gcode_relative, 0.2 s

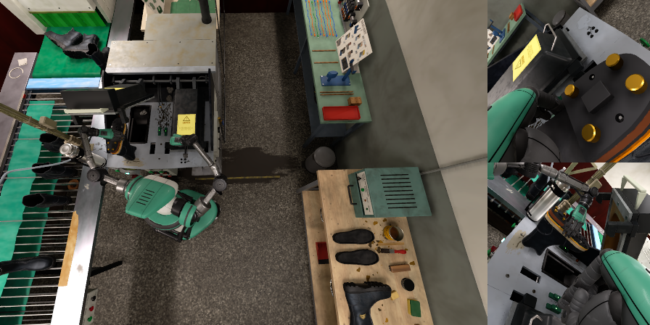R 446 69 1195, 7 26 -96, -27 94 23, 0, tips 21 44 80, 18 48 125, 7 44 74, -10 40 66, -22 38 60. L 346 627 1013, 13 5 -99, -40 92 -1, 96, tips 15 12 123, 21 -103 125, 4 -107 126, -13 -106 122, -27 -102 103. Base. Camera 173 -528 2448, 26 9 -96, 38 -93 1

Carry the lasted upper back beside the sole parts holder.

T2 G91 G1 X-0.7 Y-0.2 Z-0.7 A0.0 B0.5 C0.0 S96.0
